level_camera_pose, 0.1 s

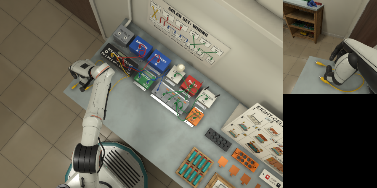R -341 1365 300, -27 93 -26, -69 1 73, 10, tips 24 44 154, 25 89 156, 9 61 105, -14 57 93, -30 55 84. Base. Camera 1404, 1 99 16, 100 -1 0
R415841325473593474431501573010t500500500i500500500m500500500r500500500l500500500 B500500500

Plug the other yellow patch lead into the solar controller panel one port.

R411843322473593474431501573010i499500500
